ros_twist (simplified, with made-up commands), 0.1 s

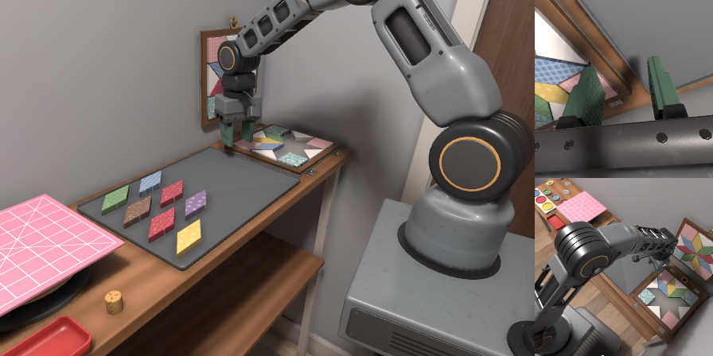R 544 -158 59, -1 -1 -100, 51 86 -1, 45. Camera 140 590 409, 34 -81 -47, -90 -43 7

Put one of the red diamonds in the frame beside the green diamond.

twist: {linear: {x: 0.021, y: 0.302, z: -0.001}, angular: {x: -0.02, y: 0.00, z: -0.56}}
gripper: {position: 0.045}
